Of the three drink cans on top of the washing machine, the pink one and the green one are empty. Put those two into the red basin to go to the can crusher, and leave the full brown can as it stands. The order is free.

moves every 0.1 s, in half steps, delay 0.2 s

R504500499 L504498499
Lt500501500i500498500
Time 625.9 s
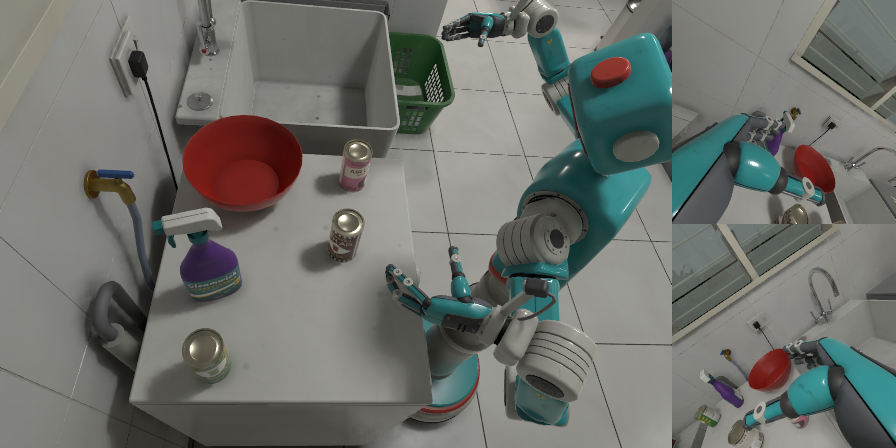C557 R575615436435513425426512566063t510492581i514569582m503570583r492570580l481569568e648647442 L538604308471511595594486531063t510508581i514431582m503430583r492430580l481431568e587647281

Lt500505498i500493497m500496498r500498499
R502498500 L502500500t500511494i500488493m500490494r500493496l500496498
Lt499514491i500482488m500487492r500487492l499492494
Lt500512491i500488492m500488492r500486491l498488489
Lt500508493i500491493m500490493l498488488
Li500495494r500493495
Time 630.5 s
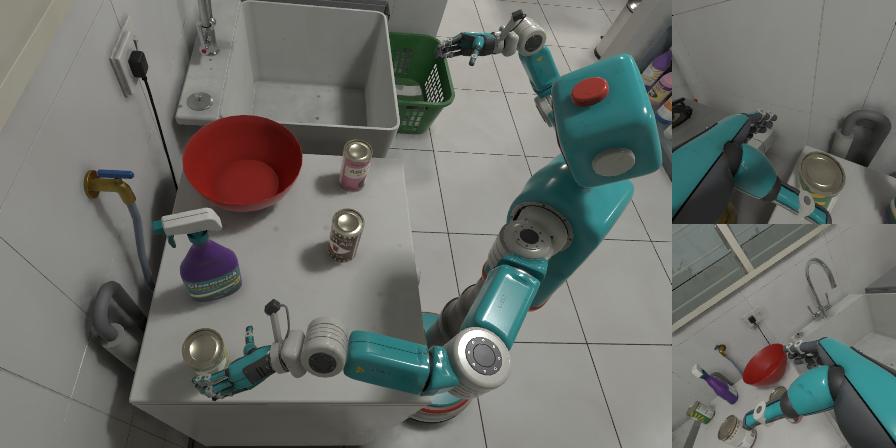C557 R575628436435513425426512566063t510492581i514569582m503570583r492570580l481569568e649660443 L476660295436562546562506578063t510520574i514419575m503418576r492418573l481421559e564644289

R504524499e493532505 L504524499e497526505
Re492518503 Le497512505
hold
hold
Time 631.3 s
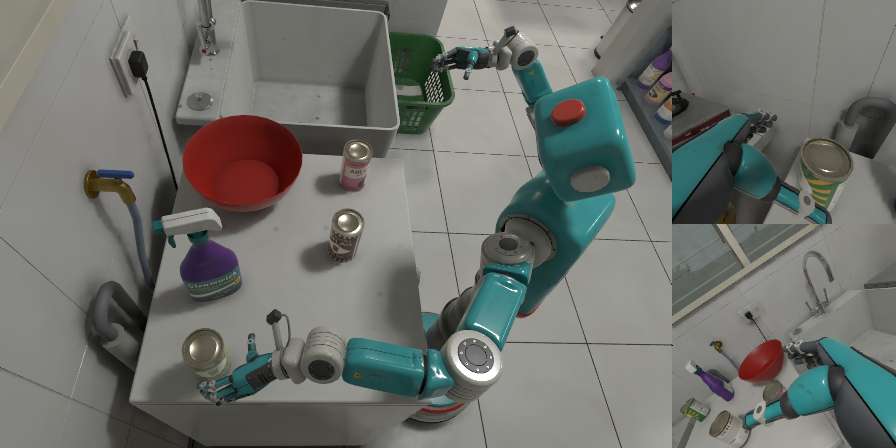C557 R575633436435513425426512566063t510492581i514569582m503570583r492570580l481569568e648666444 L476666295436561546562506578063t510520574i514419575m503418576r492418573l481421559e564648290

L471528521500490498500t500505496l499497496
L464534525500488498500
L466532525500488498500l499497497
L471528520500492498500
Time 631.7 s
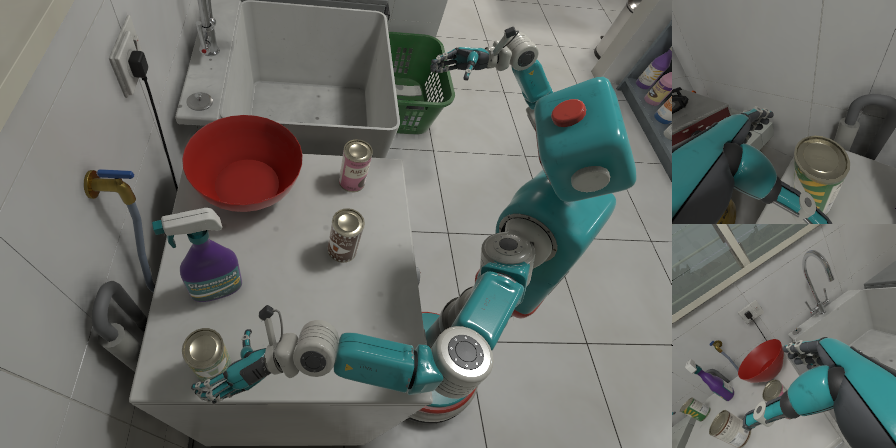C557 R575634436435513425426512566063t510492581i514569582m503570583r492570580l481569568e648666444 L473669297435562543559506580063t510524571i514413570m503413571r492413568l480419557e560650292

L477524516
L482518513
R504498499 L488512510
L495506505
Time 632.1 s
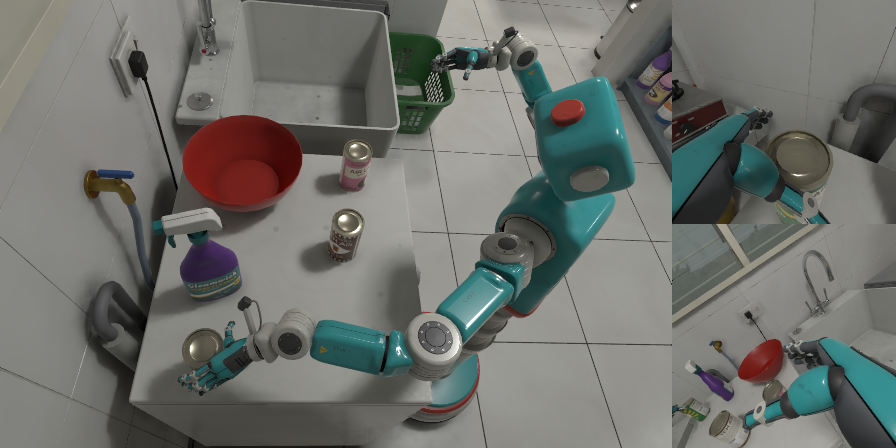C557 R575634436435513425426512566063t510492581i514569582m503570583r492570580l481569568e649666444 L466676302433563539554505584063t510525570i514413570m503412571r492412568l479417554e553654298

hold
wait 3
Lt500497503i500507506m500507506r500507506l502505506
Lt500491507i500512509m500512509r500512509l502509509
Lt500489507l502509509
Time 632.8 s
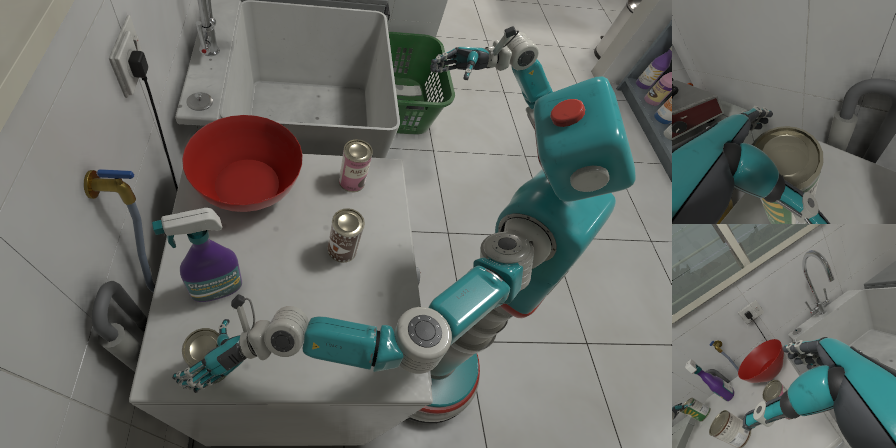C557 R575634436435513425426512566063t510492581i514569582m503570583r492570580l481569568e648666444 L463678303433563539555505584063t510525570i514413570m503412571r492412568l479417554e551655301

Lt500491506i500513508m500513508r500512507l501510509
Lt500494503i500513505m500512504r500512505l500510507
Lt500497502i500512504m500513503r500512503l500510506
Lt500499501i500501500m500505501r500506501l500503502
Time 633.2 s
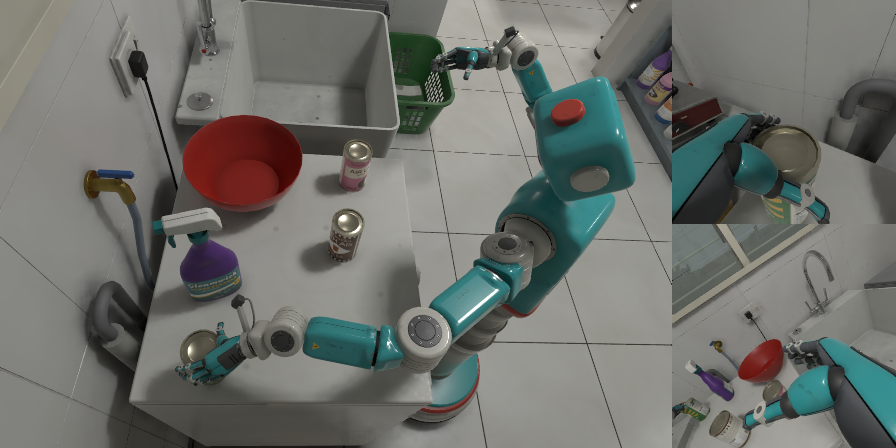C557 R575634436435513425426512566063t510492581i514569582m503570583r492570580l481569568e648666444 L463678303433563539555505584063t510515577i514425579m503424580r492424577l481426564e551655301

Lt500504497i499503501r500507500l500503502
Lt500497500i499506501m500501500l501504502
Lt500489503i499513502m500505500
Lt501484505i500513501m500506500r500504500
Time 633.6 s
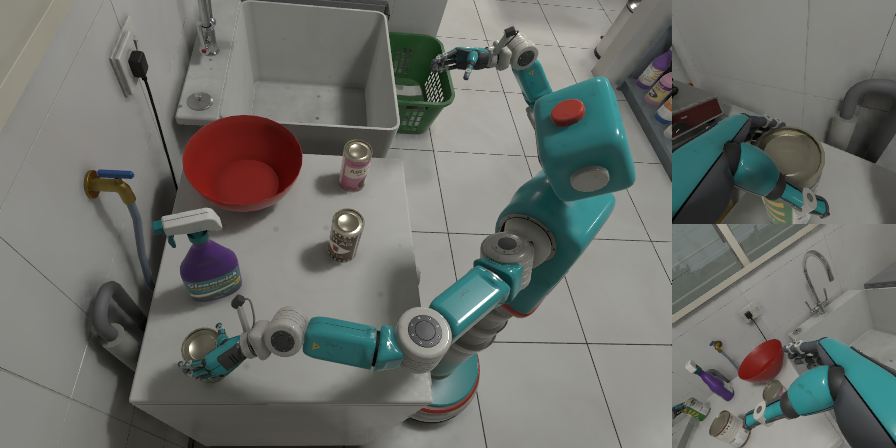C557 R575634436435513425426512566063t510492581i514569582m503570583r492570580l481569568e648666444 L463678303433563539554505584063t510515578i514433582m503434583r492436580l481434569e551655301

Lt500486505i500510501r500505501
L506494501t500486504i500512500m500506500r500506501l500502501
L520478507t498489503i500514501m500507500
L535458516500502500500i500515500
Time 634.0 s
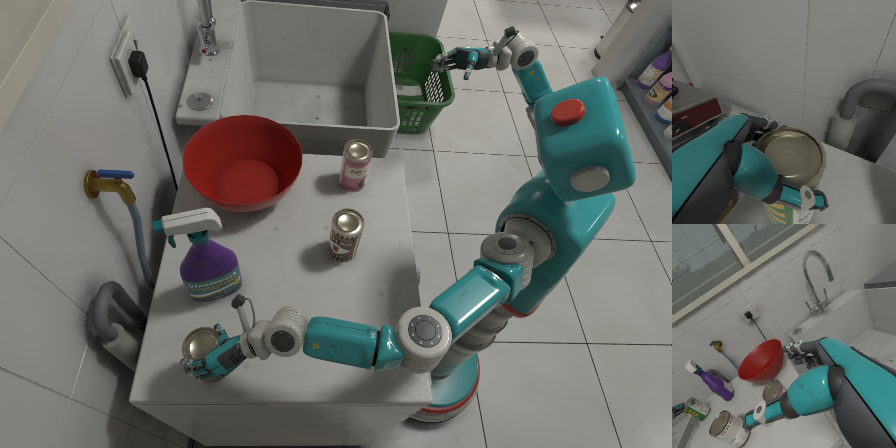C557 R575634436435513425426512566063t510492581i514569582m503570583r492570580l481569568e648666444 L463678303433563539555505584063t511509580i514437583m503436583r492437580l482439571e551655301

L554444531500506502500t496490502r501505500
L566438547500510502500
L570442562500512502500
L569448575500514502500
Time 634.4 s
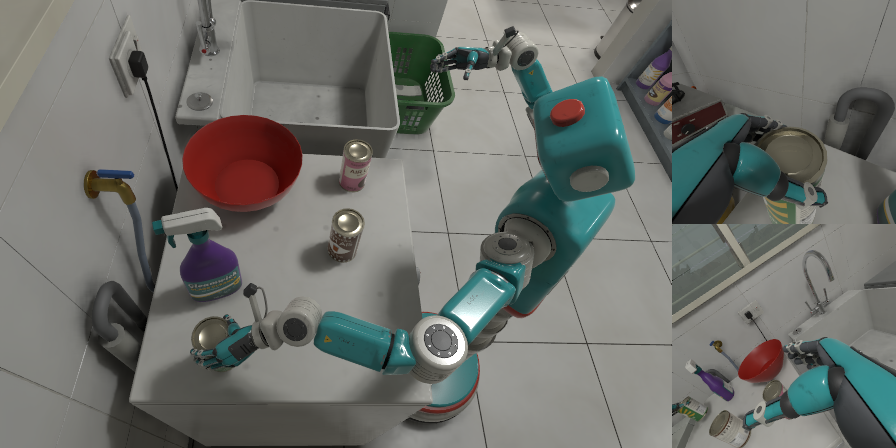C557 R575634436435513425426512566063t510492581i514569582m503570583r492570580l481569568e649666444 L472669308434563541557506582062t511509581i514437583m503437583r492438580l482440572e558650293

L562456584500516502500
L557462589500516502500t498491502
L552468594500516502500
L546472597500516502500
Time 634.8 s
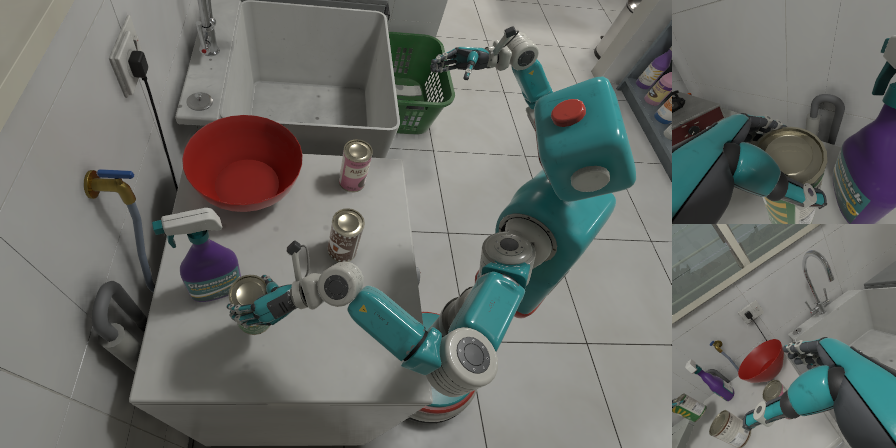C557 R575634436435513425426512566063t510492581i514569582m503570583r492570580l481569568e648666444 L484659322437562547564506577062t510509580i514438583m503437583r492438580l482440572e562648291

L539476603500518502500
L534478606500518502500
L528480607500518502500t498492502r500505500
L522482608500518500500
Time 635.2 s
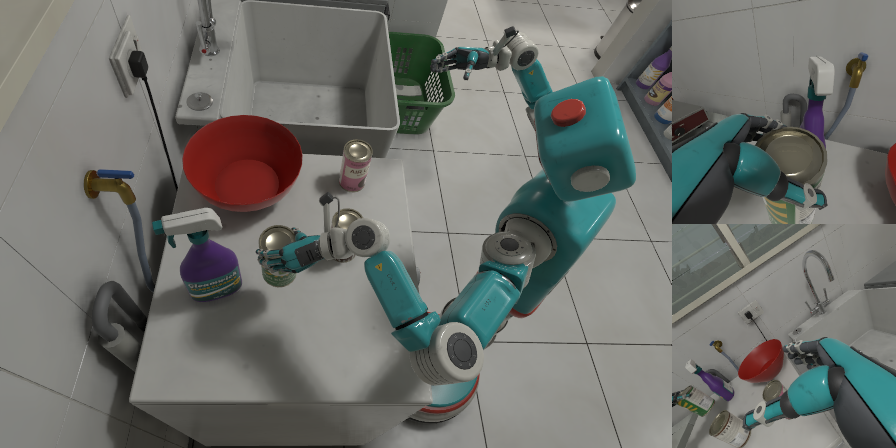C557 R575634436435513425426512566063t510492581i514569582m503570583r492570580l481569568e648666444 L493653343442561554572507569062t510510580i514438583m503437583r492438580l482440572e556650295

L513484607502516500500e443520588
L506484609502516502500
L498484610501516504500
L490486610500516502500
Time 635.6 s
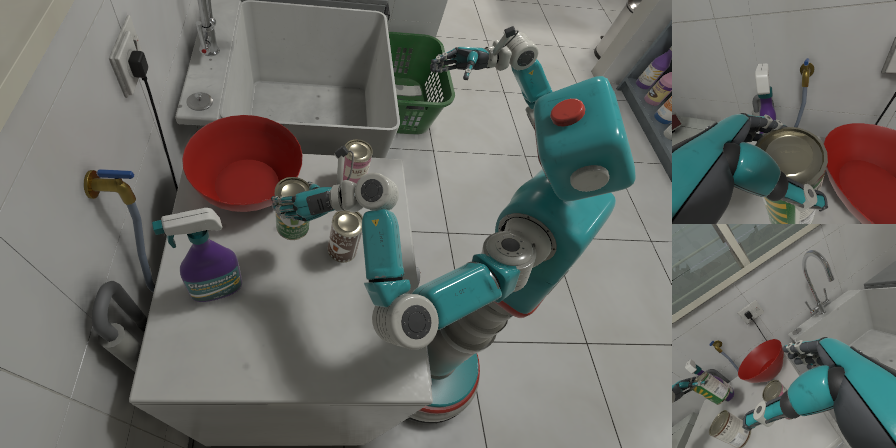C557 R575634436435513425426512566063t510492581i514569582m503570583r492570580l481569568e648666444 L497650366449561561580507559063t510511580i514438583m503437583r492438580l482440572e544655311

L481486607500516502500
L472484603500516502500
L463486596500514502500
L457490587500512502500
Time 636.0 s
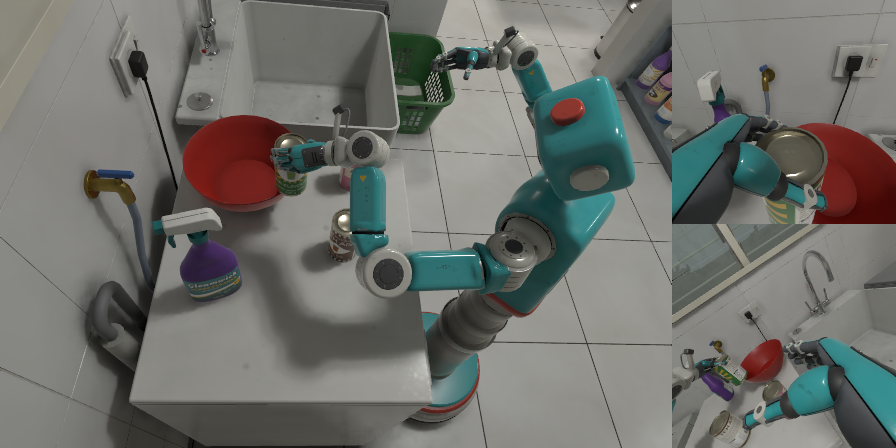C557 R575634436435513425426512566063t510492581i514569582m503570583r492570580l481569568e649666444 L495647390456560567586508550063t510511580i514438583m503437583r492438580l482440572e538655332

L458498569500510502500
L464504547502508502500
L479504520
hold
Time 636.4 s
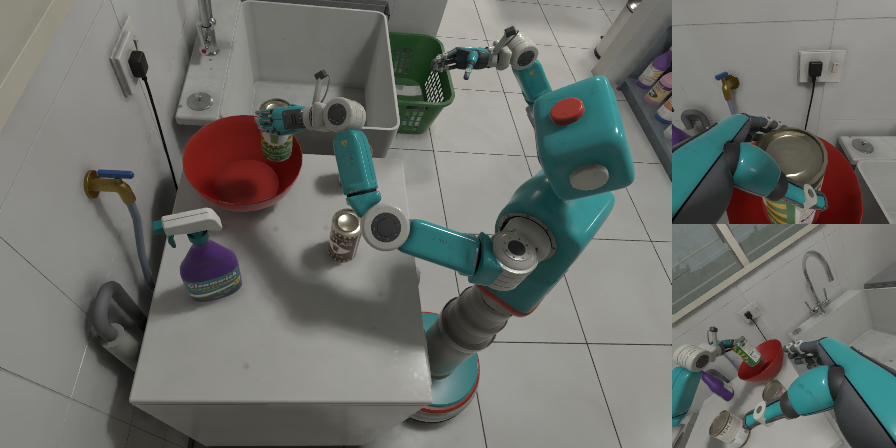C557 R575634436435513425426512566063t510492581i514569582m503570583r492570580l481569568e649666444 L486645409462560570591509541063t510511580i514438583m503437583r492438580l482440572e540651351

L501500496
hold
hold
L503500495
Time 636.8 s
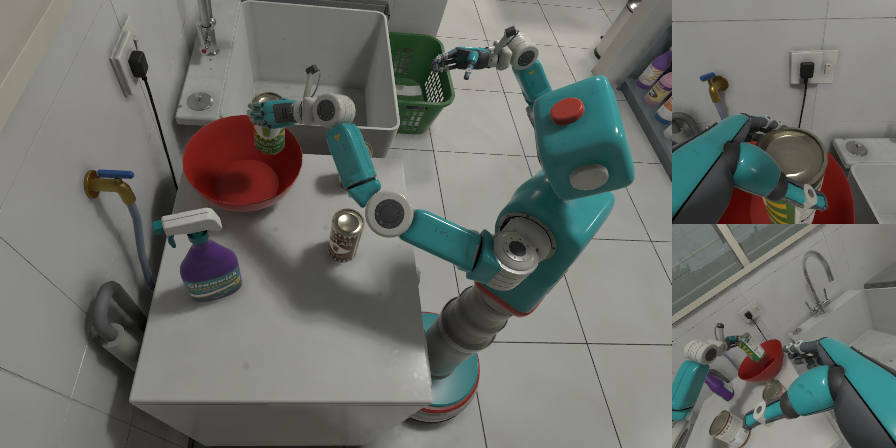C557 R575634436435513425426512566063t510492581i514569582m503570583r492570580l481569568e649666444 L483646413463559572591509540063t510511580i514438583m503437583r492438580l482440572e541650355

hold
L501514496498500500500
L498536498498500498500
L492556501497500496500
L486572503495500497500e502520512
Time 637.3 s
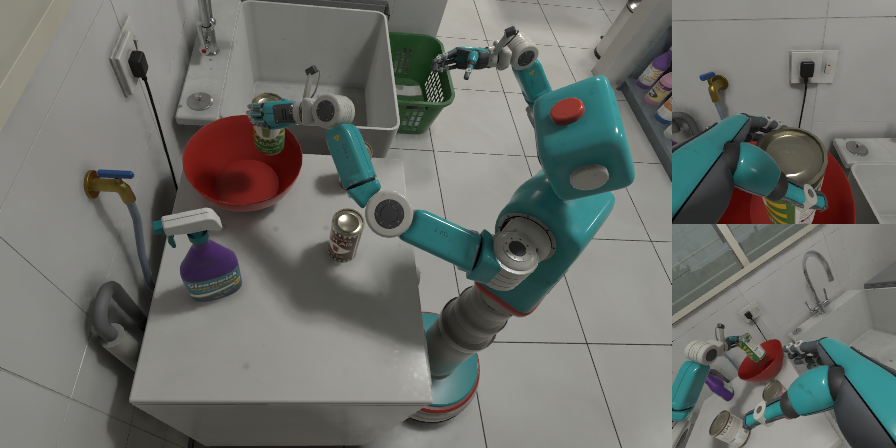C557 R575634436435513425426512566063t510492581i514569582m503570583r492570580l481569568e649666444 L482648413463560571591509540063t510511580i514438583m503437583r492438580l482440572e541652355

L482578503495500497500
L480576504
L484568503
L488558502
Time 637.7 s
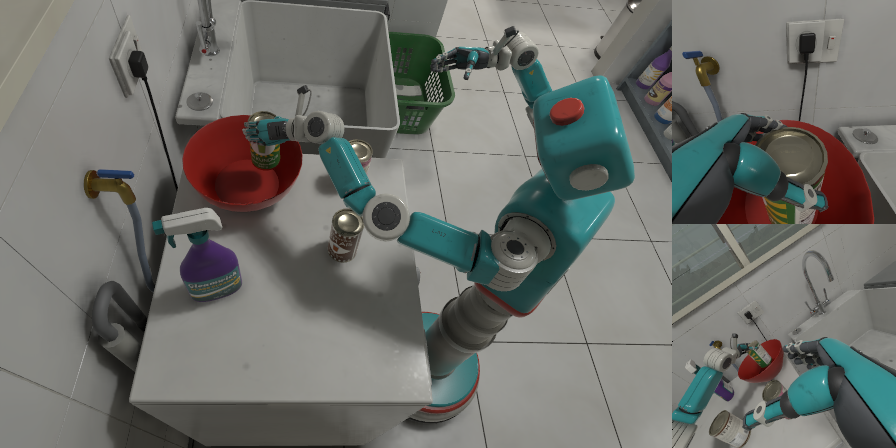C557 R575634436435513425426512566063t510492581i514569582m503570583r492570580l481569568e649666444 L478664414465563569591508540063t510511580i514438583m503437583r492438580l482440572e542657357

L494544499
L499532496
L503518495
hold
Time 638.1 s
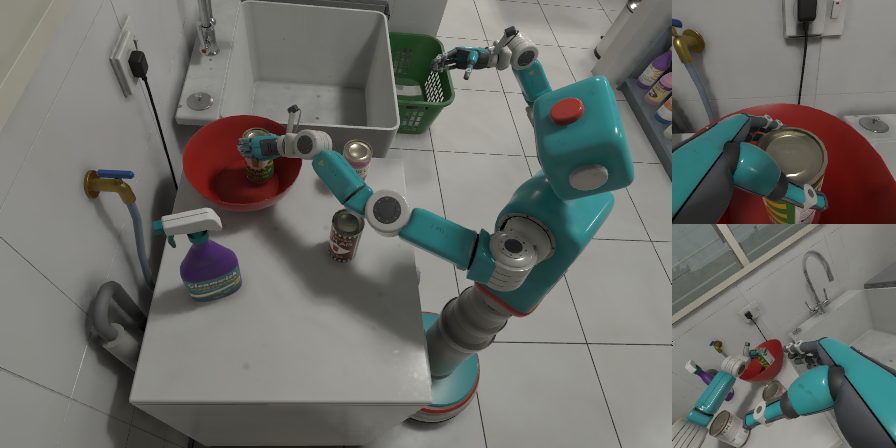C557 R575634436435513425426512566063t510492581i514569582m503570583r492570580l481569568e649666444 L475674415465563569592508540063t510511580i514438583m503437583r492438580l482440572e544659361

hold
Lt499491502i499513501m501505500
hold
Lt498493502i499509501m500504500r500504500
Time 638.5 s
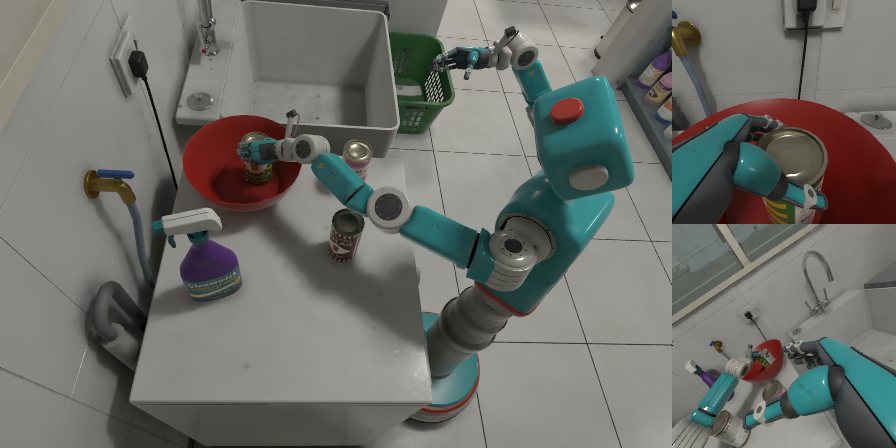C557 R575634436435513425426512566063t510492581i514569582m503570583r492570580l481569568e649666444 L475677416465563569592508539063t510511580i514438583m503437583r492438580l482440572e545659363

Lt499499500i500503500m500501500r500501500
L507498493t500502499i501499500m500499500r500499500l500499500
L509496492t500504498i501497500m500497500r500496500l500497499
L511492492t499506497i500494500m500494500r500493500l500494497
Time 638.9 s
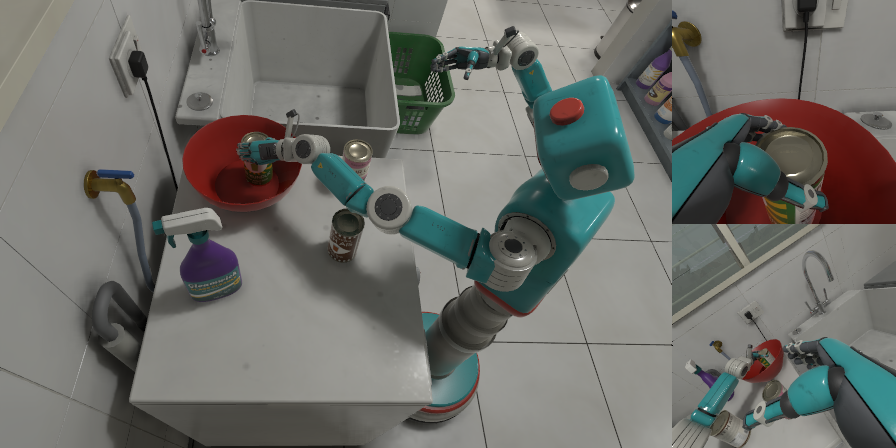C557 R575634436435513425426512566063t510492581i514569582m503570583r492570580l481569568e649666444 L475677415465563569592508540063t511511580i513437583m503437583r491438580l482440572e545659363

L515480493t498512492i500481490m500480490r500479491l499480486
L524464498500502500500t499511491i500478486m500479488r500478488l498479484
L547454512498512498500t500507493i500483488m500485490
L567452522496522499500i500492494m500492494
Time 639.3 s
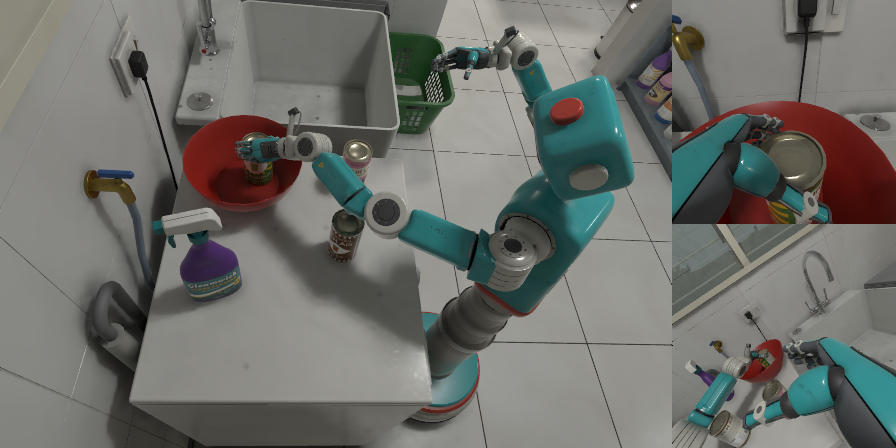C557 R575634436435513425426512566063t510492581i514569582m503570583r492570580l481569568e649666444 L476674415465563569592508539063t509520575i514425579m503424579r491424577l482429566e544660360

L587460519494530499500l499497496e486496468
L599468506493534497500
L601476486493536497500
L598482470493538497500
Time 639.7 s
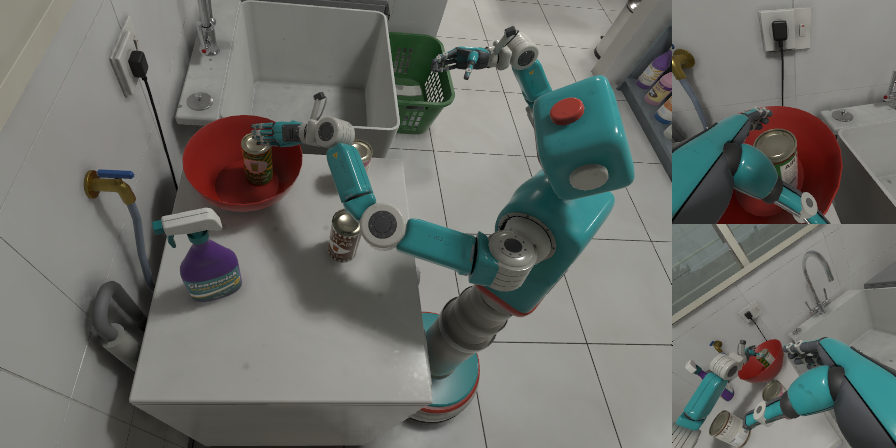C557 R575634436435513425426512566063t510492581i514569582m503570583r492570580l481569568e649666444 L491665419477566572597508523063t510524570i514412570m503412571r491412568l480417555e541660353

L594484458492538499500
L591488453491538498500
L588492449493534497500
L582500450495530497500
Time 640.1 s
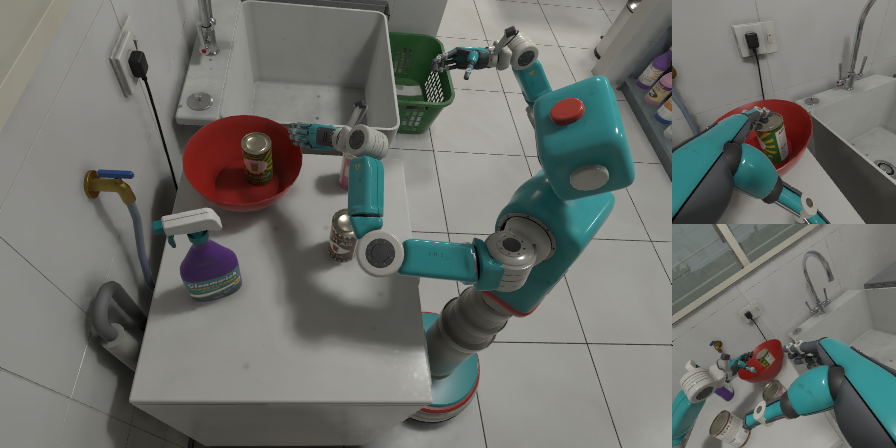C557 R575634436435513425426512566063t510492581i514569582m503570583r492570580l481569568e649666444 L512661413497570571600508496063t510524570i514412570m503412571r491412568l480417555e538661340

L569512467498522498500
L552518484498514498500
L528512495e501498494
L510504498
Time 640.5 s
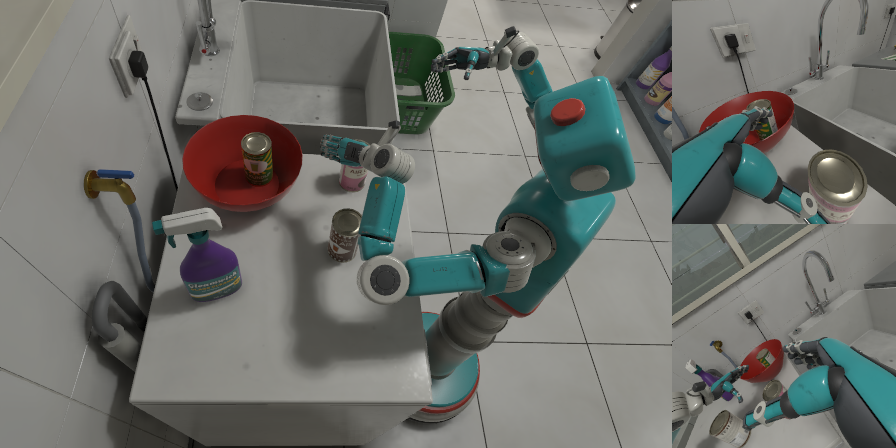C557 R575634436435513425426512566063t510492581i514569582m503570583r492570580l481569568e649666444 L528663405511572568597506477063t510524570i514412570m503412571r491412568l480417555e539661328

hold
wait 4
L500500498
hold
hold
